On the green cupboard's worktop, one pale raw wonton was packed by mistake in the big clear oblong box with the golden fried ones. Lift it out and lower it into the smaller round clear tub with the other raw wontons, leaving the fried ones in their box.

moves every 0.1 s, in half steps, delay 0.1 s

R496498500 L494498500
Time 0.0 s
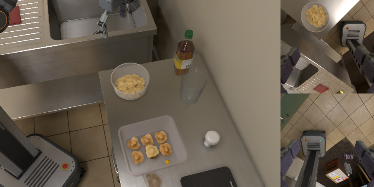C557 R444717256500600500448500414106e378686295 L480667429500600500448500414106e415617478

L496498502
L500500502498498498500
L508502507496496496500
L519506511494494494500
L531510516493490491500
L541516521489486489500
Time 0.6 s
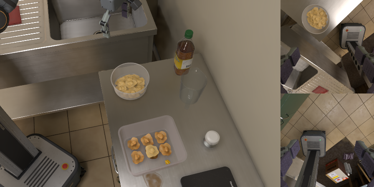C557 R444717256500600500448500414106e378686295 L482667430502600498450499413106e415620479

L548522524487482487500
L556530524485480485500
L562540525483476485500
L569552523481472485500
L573564521481470487500
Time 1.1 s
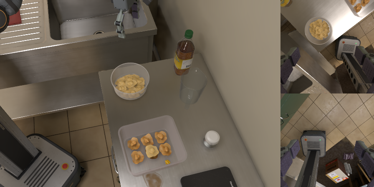C557 R444717256500600500448500414106e378686295 L494673434512599488462493408106e419634482

L573576513481468489500e531616484
L572588503481466491500
L569602489480464495500
L566612471480464499500
L560622450482464503500
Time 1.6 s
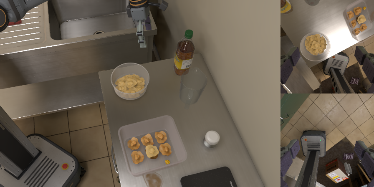C557 R444717256500600500448500414106e378686295 L510691436521595478484481403106e425658479

L551628428484468505500
L541634409490474505500
L530638392496482502500
L519638379504490500500
L508634368510498499500
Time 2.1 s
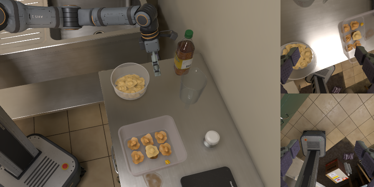C557 R445717256500600500448500414106e378686295 L521718420522594473503472404106e432685460

L496624361512502497500
L484610356514508495500
L474594356514510495500
L468578357514512495500
L464562363514512495500
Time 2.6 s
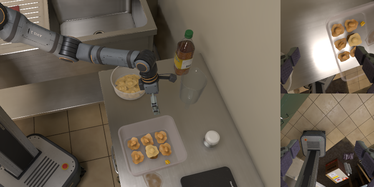C557 R444717256500600500448500414106e378687295 L520743392523596481500480402106e431701433

L461548373512514495500
L460534385510514495500
L463526401508512495500
L468516417508510495500
L475510436506508496500
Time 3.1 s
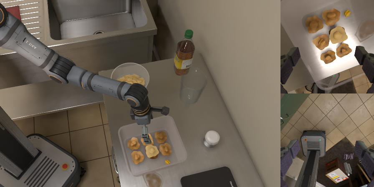C557 R444717255500600500448500414106e378687295 L513752368524596487491489401106e426707412

L479504454504506498500
L486502475
hold
hold
hold
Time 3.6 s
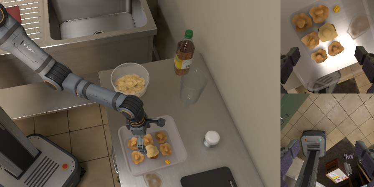C557 R444717255500600500448500414106e378687295 L510753360525596489487492401106e424707405

hold
hold
L496496502
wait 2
L496496502
hold
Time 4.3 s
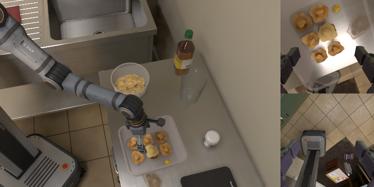C557 R444717255500600500448500414106e378687295 L510753360525596488487491401106e423707405

hold
hold
L506518496500500500470
L515540493
L521562489
L523572488500498498500
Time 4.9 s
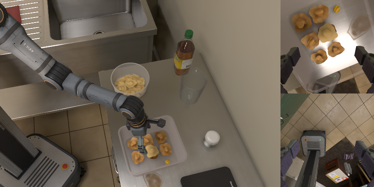C557 R444717256500600500448500414106e378687295 L511756360525596489487491401104e424706404

L523572490
L519566491
L513556493498500498500
L506544494
L504532496
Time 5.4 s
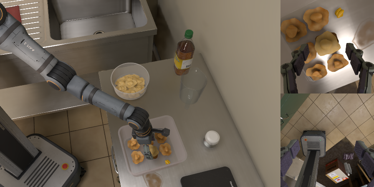C557 R444717255500600500448500414106e378687295 L516770357525596489488492401076e429700400

L502520498
L500510500
hold
hold
L494496502500500500485
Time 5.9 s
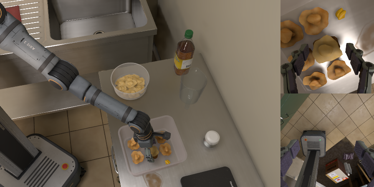C557 R444717255500600500448500414106e378687295 L517776357525596488488491401076e432696398

hold
hold
hold
hold
L496494502500500500497
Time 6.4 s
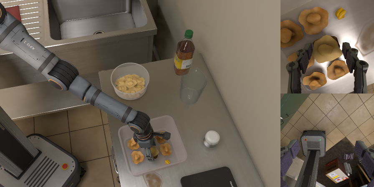C557 R444717255500600500448500414106e378687295 L517776356525596488488491401062e432696397

hold
hold
hold
L492484503
L490468505
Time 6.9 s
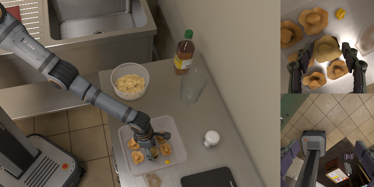C557 R444717255500600500448500414106e378687295 L517775356525596488488491401060e432695397

L485440509
L481416511
L481398509
L483394507
L488406505
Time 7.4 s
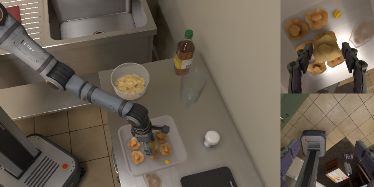C557 R444717256500600500448500414106e378687295 L514761358525596488488491401060e427703401

L492424503
L494452504
hold
hold
L498496502
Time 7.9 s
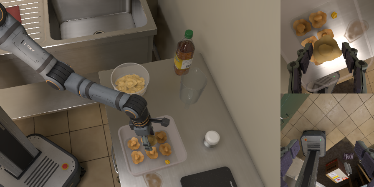C557 R444717255500600500448500414106e378686295 L513750358525596488488491401060e427704403

hold
hold
L492496525
L484494551502500500500
L476494584504498502500
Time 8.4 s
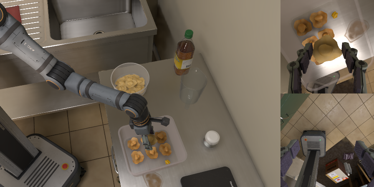C557 R444717255500600500448500414106e378687295 L513749360525596489488491401060e427704403

L468494606506498504500
L465494622506498504500
L465496628508500505500
L465498628508500505500
L463500628508500507500
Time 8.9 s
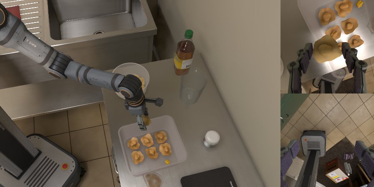C557 R444717256500600500448500414106e378687295 L507749382523597492489495401060e423710420

L463502628508498507500
L463504628
L465504628506498504500
L465506628508500505500
L463508628508500507500
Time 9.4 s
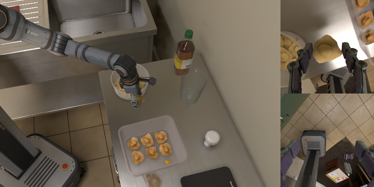C557 R444717256500600500448500414106e378686295 L501750405521598496490498401060e418708446

L463510626508498507500
L463510622506498504500
L466510616506498504500
L471508598506500504500
L477506574
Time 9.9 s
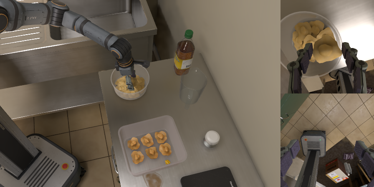C557 R444717256500600500448500414106e378686295 L494753433517599502491503400060e414691473

L485502545
hold
hold
hold
hold
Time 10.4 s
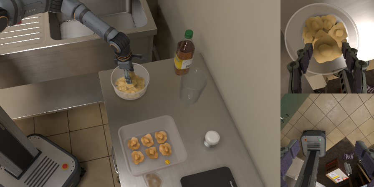C557 R444717256500600500448500414106e378686295 L492754441516599503490504401060e415678481

hold
hold
hold
L494496500
hold
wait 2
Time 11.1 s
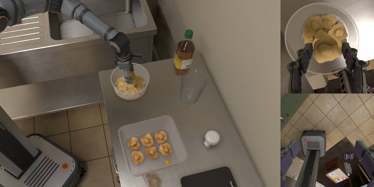C557 R444717256500600500448500414106e378686295 L491754441516599503490504401060e415678481

L498516502
L500538502
L500560502
L502570502
L502568500
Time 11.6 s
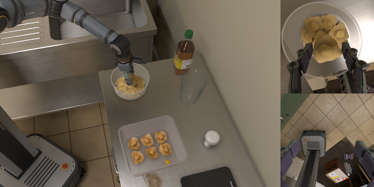C557 R444717256500600500448500414106e378686295 L492759441516599503490504401060e413685478

L500558500
L498544500
L498528500
L498516500
hold
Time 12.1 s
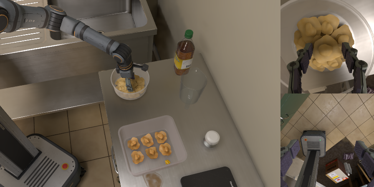C557 R444717256500600500448500414106e378686295 L493770441515599503490504401060e410696471

hold
hold
hold
hold
L498496500
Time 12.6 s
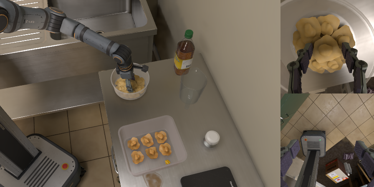C557 R444717256500600500448500414106e378686295 L493772441516599503490504401060e410697470

hold
hold
hold
L498496500500500500515
hold
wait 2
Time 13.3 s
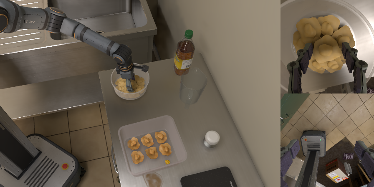C557 R444717256500600500448500414106e378686295 L493772441516599503490504401061e410697470

hold
hold
L496488500
L494472500
L494448500
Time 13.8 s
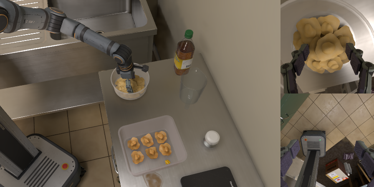C557 R444717256500600500448500414106e378686295 L493771441516599503490504401076e410697470

L492422499
L492400499
L492386499
L492390499
L492404501
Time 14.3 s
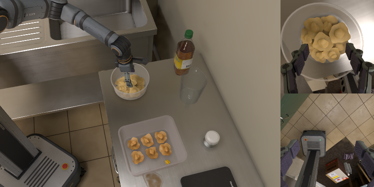C557 R444717256500600500448500414106e378686295 L492756441516599503490505401076e414683479

L492428499e549332512
L492456497e538380499
Le521438493
hold
hold
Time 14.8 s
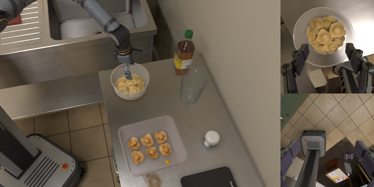C557 R444717256500600500448500414106e378686295 L492743440516599503490505401076e422655482

hold
hold
hold
hold
hold
hold
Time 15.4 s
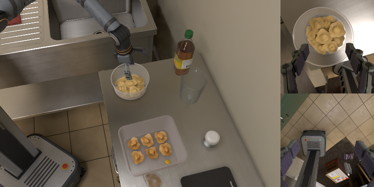C557 R444717256500600500448500414106e378686295 L492743440515599503490504401076e422654482

hold
hold
hold
hold
hold
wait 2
